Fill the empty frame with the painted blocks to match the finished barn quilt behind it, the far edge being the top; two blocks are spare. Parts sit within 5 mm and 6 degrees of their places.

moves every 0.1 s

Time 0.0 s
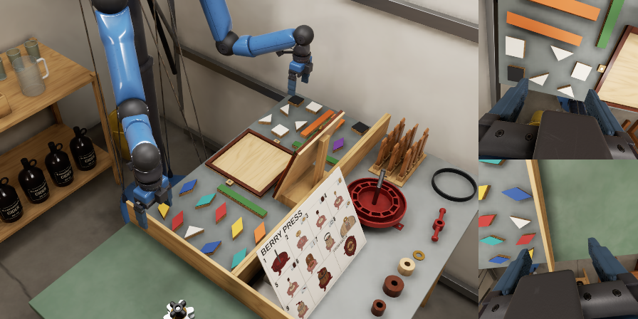C544 R439780483500600500443500418094e416744557 L558789655500600500443500418094e488756684

R500500500500500500460 L500500500500500500475
R502502507500497500500 L502500500
R506506518500492500500 L505501501
R509510530500488500500 L510503503500501500500
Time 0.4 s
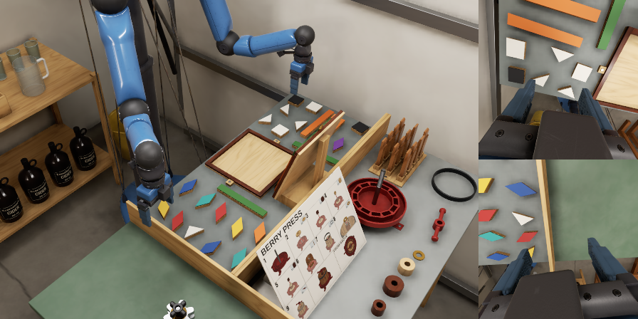C544 R441782489500600500449500414086e416746560 L560790656500600500442500418069e489755684

R511513540500484500500 L517506504500502500500
R511514545500482500500 L522508505500503500500
R509514546500481500500 L526508505500503500500
R506514546501481500500 L528508505500503500500
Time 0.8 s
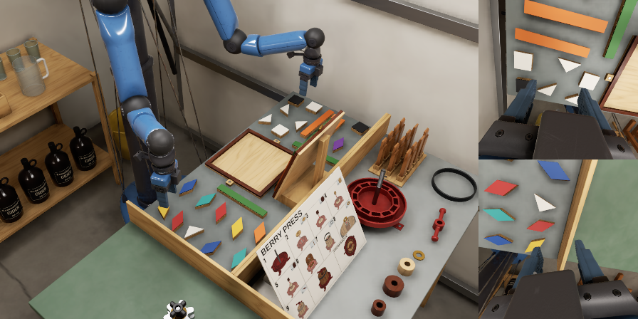C544 R445787506500600499472499404054e414754576 L568793657500600500439500420069e495753683

R504514546501482500500 L528508505500503500500
R501513546500481500500 L528507505500503499500
R499512546500481500500 L528506505500503499500
R497511546501481500500 L528506506
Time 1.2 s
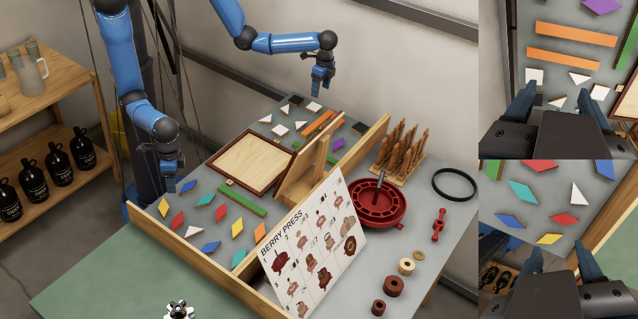C544 R446794529500600499504499400054e408759593 L583797660500600500435500424069e505748682

R495510545501482500500 L528506506500502500500
R492509546501482500500 L529505505500503500500
R490509545500482500500 L529505505500503499500
R488508544500481500500 L527504505500503499500
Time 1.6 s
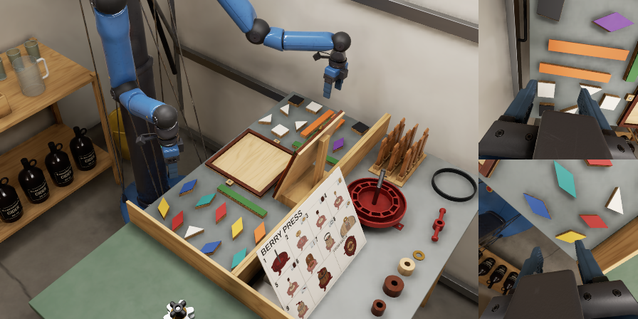C544 R442798549500600499532500405054e398760610 L596800662499600500432500426069e517741681

R487507544501481500500 L524502505500503499500
R487505539501484500500 L518500503
R488502531500487499500 L511500502500501500500
R492501519500491499500 L506500501500501500500
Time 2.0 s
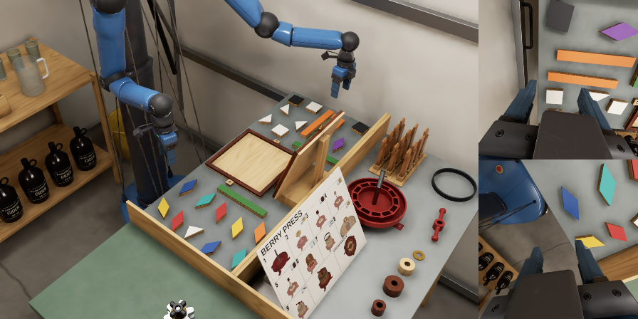C544 R437800565500600499553499415054e386757623 L603800664499600500430500428069e525734680

R497501507501497500500
hold
R500500499
hold
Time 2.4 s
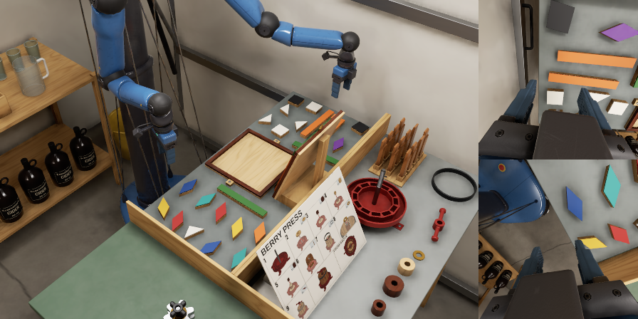C544 R436800566500600500554500416054e384757624 L603800663500600500430500428069e525733680

B502501499
B509505495
B517510491
B524514488
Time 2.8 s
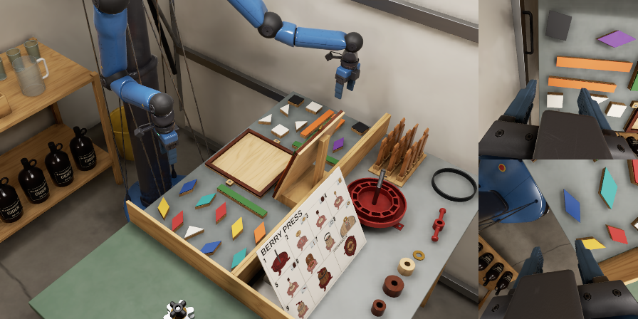C544 R439800565501600500553500415054e388757624 L607799660501600500429500430069e530733678

B528516486
B530516485
B528515486
B522513488
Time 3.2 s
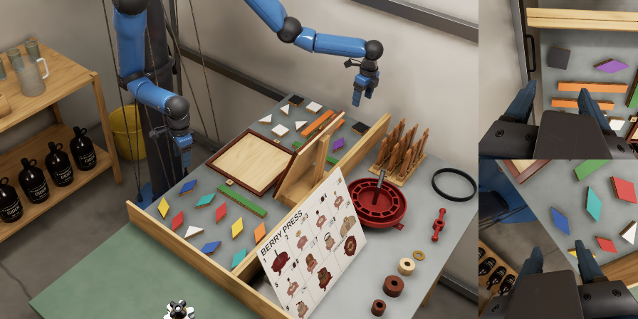C544 R452800562500600500549501413054e401757624 L624801649499600500426500433069e545733672

B515509491
B507504496
hold
hold
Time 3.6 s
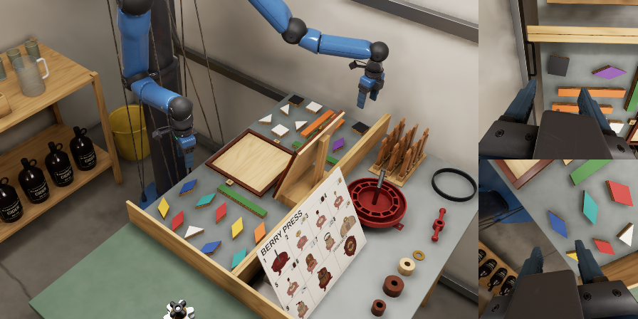C544 R453800561500600500548500412054e405757624 L626800647500600500425500434069e550733669

hold
hold
hold
hold
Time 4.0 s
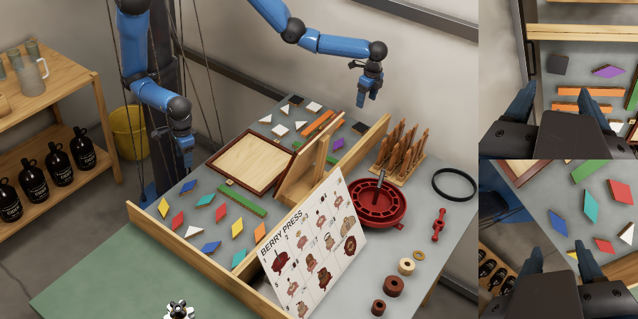C544 R453800561500600500548500412054e405757624 L626800647500600500425500434069e550733669

hold
hold
hold
R499501500 L499500500
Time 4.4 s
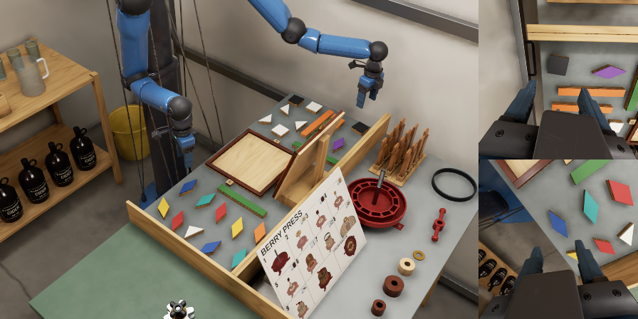C544 R453800562500600500548500412054e405757624 L626800647500600500425500434069e550733669

R500505500e500505500 L500505500e500506500
R500512500e500513500 L501513500e500514500
R500519500e500519500 L500520500e500519500
R500525500e499520501 L500525500e500520500
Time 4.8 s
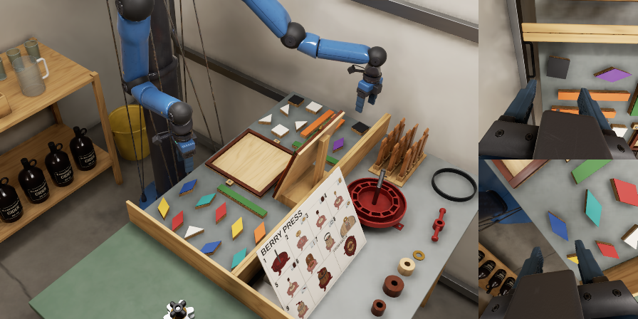C544 R453807561500600500548500412054e405762624 L626807647500600500425500434069e550738669

R500524500e499520501 L500524500e501520500
R500521500e500520500 L500521500e500520500
R500519500e500520500 L500518500e500520500
R500519500e500520500 L500519500e500520500
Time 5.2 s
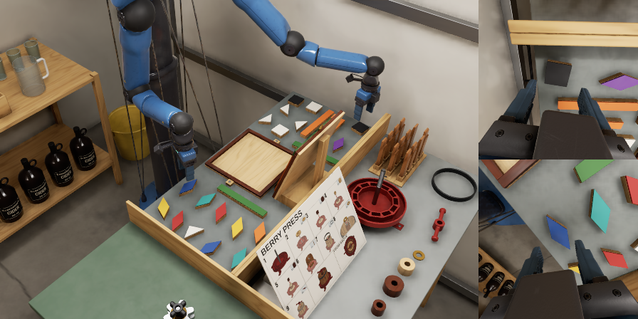C544 R453817561500600500548500412054e405771624 L626817647500600500425500434069e550747669

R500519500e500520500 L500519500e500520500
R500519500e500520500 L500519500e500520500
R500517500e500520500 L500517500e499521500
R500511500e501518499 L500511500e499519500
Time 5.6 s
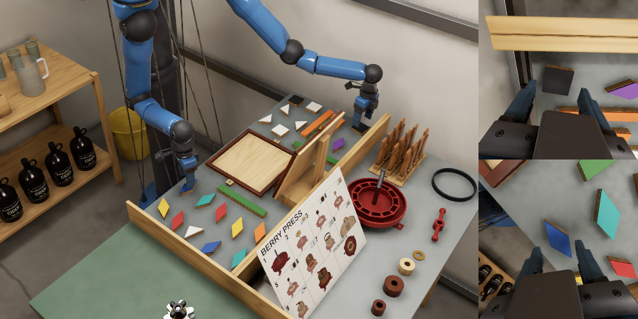C544 R453825561500600500548500412054e405780624 L626825647500600500425500434069e550756669

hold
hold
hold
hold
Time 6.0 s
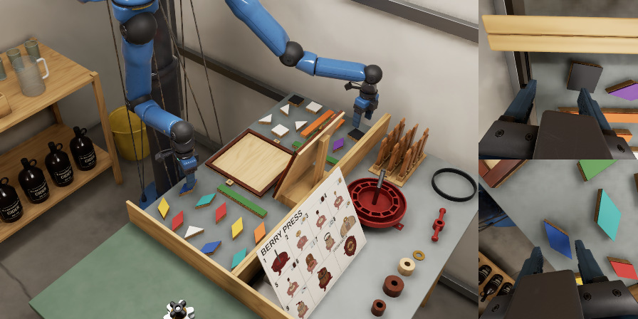C544 R453825561500600500548500412054e405782624 L626825647500600500425500434069e550759669

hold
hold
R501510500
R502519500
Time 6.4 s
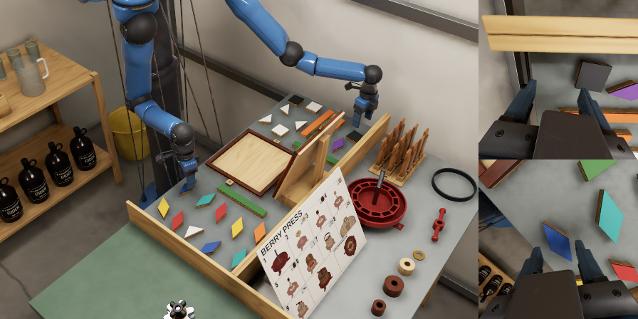C544 R453828561500600500548500412054e405782624 L626825647500600500425500434069e550758669

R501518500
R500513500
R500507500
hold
